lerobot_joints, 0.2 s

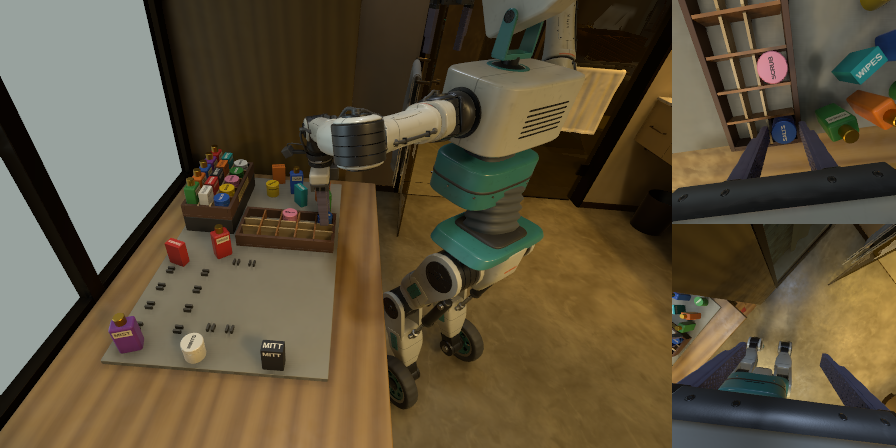R joints 152 20 -113 85 -34 99 -122, 362 -87 442, 0 0 -100, 0 -100 0, 128. L joints 67 112 -86 133 91 -73 74, 213 423 64, -6 -9 -99, 81 -59 0, 51. Torso joints 353. Base. Camera -470 880 664, 64 -47 -61, -55 -83 6
{"right_j1.pos": 152.1, "right_j2.pos": 19.9, "right_j3.pos": -113.2, "right_j4.pos": 85.5, "right_j5.pos": -33.7, "right_j6.pos": 99.1, "right_j7.pos": -122.3, "right_grip.pos": 100, "left_j1.pos": 67.5, "left_j2.pos": 112.5, "left_j3.pos": -86.3, "left_j4.pos": 133.2, "left_j5.pos": 91.0, "left_j6.pos": -73.2, "left_j7.pos": 73.9, "left_grip.pos": 40, "t1.pos": 353.0, "forward.pos": 0.0, "left.pos": 0.0, "turn_left.pos": 0.0}

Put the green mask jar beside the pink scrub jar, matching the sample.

{"right_j1.pos": 152.1, "right_j2.pos": 19.9, "right_j3.pos": -113.2, "right_j4.pos": 85.5, "right_j5.pos": -33.7, "right_j6.pos": 99.1, "right_j7.pos": -122.3, "right_grip.pos": 100, "left_j1.pos": 69.1, "left_j2.pos": 113.2, "left_j3.pos": -80.9, "left_j4.pos": 133.8, "left_j5.pos": 95.2, "left_j6.pos": -78.7, "left_j7.pos": 72.5, "left_grip.pos": 40, "t1.pos": 353.1, "forward.pos": 0.0, "left.pos": 0.0, "turn_left.pos": 0.0}
